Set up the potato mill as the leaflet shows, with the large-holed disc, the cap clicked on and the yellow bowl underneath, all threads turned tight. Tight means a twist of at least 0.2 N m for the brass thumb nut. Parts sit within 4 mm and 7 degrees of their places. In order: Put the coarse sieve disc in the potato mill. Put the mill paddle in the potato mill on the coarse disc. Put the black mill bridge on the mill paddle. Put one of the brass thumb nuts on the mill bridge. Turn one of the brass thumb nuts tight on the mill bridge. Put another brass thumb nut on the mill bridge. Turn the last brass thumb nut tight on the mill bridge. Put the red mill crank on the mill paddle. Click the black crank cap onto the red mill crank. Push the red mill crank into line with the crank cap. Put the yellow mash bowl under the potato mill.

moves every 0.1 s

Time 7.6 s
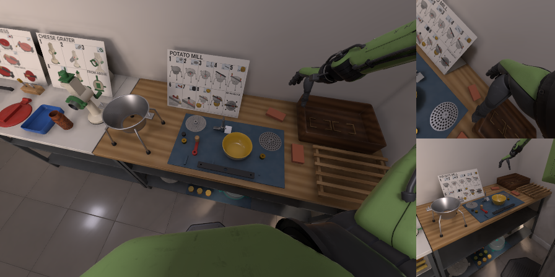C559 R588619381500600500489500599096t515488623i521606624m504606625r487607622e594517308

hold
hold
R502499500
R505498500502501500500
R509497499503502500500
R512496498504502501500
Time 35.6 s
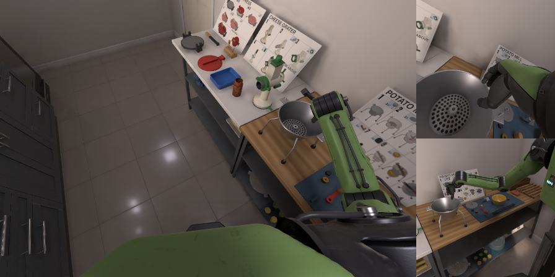C559 R614636364510597520591483538040t515519624i524574625m507575625r490540566e597610273

R509495492503504498500
hold
hold
hold
B500500499
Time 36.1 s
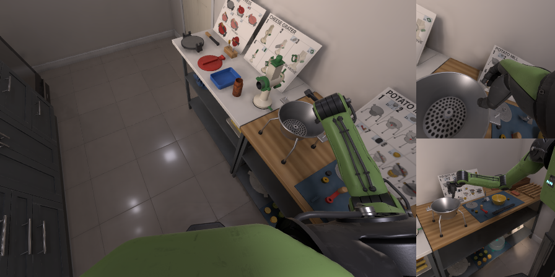C559 R616635362512597521591481536040t515519624i524574625m507575625r490540566e600608270

B500500490
B500500474
R501500499 B500500455
B500500442
R502500498 B500500434
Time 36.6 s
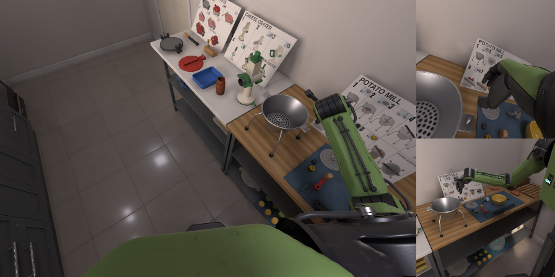C559 R616635362512597521591481536040t515519624i524574625m507575625r490540566e600608270

B500500433
B500500438
B500500450
B500500466
R498500501 B500500483
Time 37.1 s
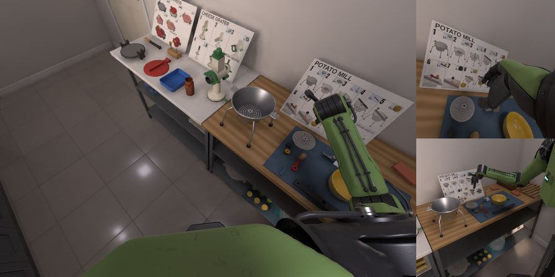C559 R616635362512597521591481536040t515519624i524574625m507575625r490540566e599608271

hold
hold
hold
R500499500
hold
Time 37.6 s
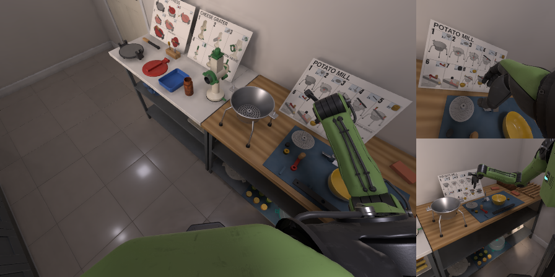C559 R616635362512597521591481536040t515519624i524574625m507575625r490540566e599608270

hold
hold
Rt500499500i499502500
Rt500493501i498509501m499491495
Rt500483502i496520502m498475479
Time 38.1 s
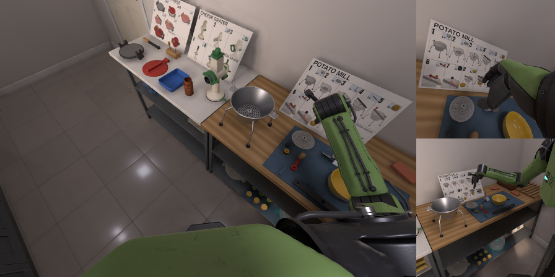C559 R616635362512597521591481536042t515518624i523577626m506572624r490540566e600608270

Rt500474500i495522500m499473464
Rt500476498i494521497m501481460
Ri495512496m501493475
Rm501499487
Rt500497499m500499494
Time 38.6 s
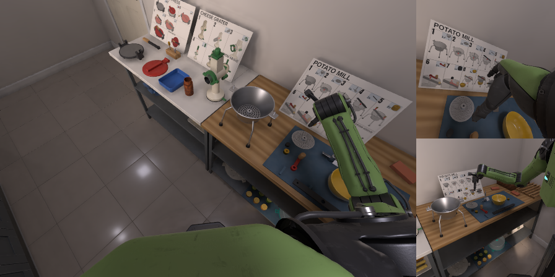C559 R616635362512597521591481536070t515489623i516604624m506544579r490540566e599608270

hold
Rm500499498
R501500501501500500500t500510501i499488502
R508503503503500500500t500517502i499481502
R515507505506500499500t500516501i500483501
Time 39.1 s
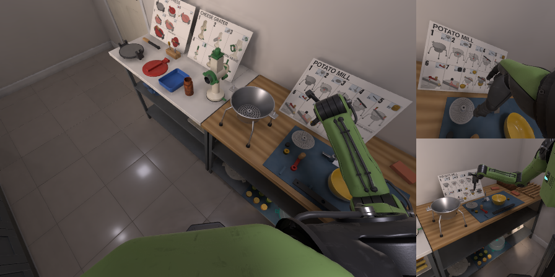C559 R617635363512597523591480536057t515497624i515594625m506543575r490540566e600608270

R522511507509500499500t500512500i500488500
R526513507512499500500t500512500i500488500
R527513505514498501500t500513500i500487500
R527513501516496502500t500512500i500495500
R528514497516494504500t500508500i500495500
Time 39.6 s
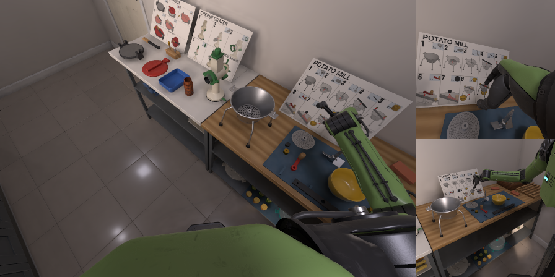C559 R631642367509588546590474534026t515518624i515575625m506543575r490540566e606603262

R529516492516492506500t500501500i500495500m500500499
R528516486514491508500t501509498i502484497m500500497r500500498
R527515482512490510500t500502500i500497500m500501500r500499500
R524515478509489512500t501512498i501491498m500500499r500500498
R522515475507489513500t500497501i499508502m500500502r500500501
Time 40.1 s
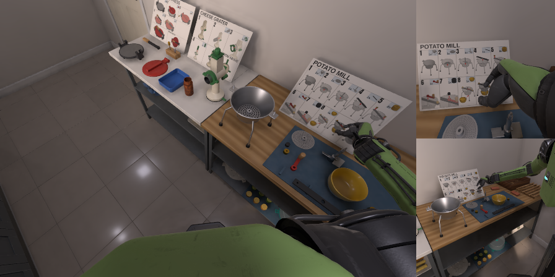C559 R643649360488577562588479542015t515525624i516566625m506544573r490540565e616592252

R519515473506489513500i499506501m500500501
R517514471505489513500
R514513469505490513500
R512513468506491512500
R509512469505494510500
